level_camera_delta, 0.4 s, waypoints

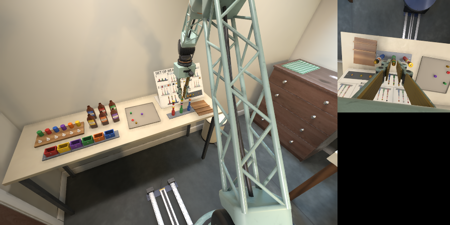R 99 628 888, 0 100 0, -93 0 -37, 23. Camera 803, 0 67 74, 100 0 0

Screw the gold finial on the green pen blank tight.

R500500500500427500500
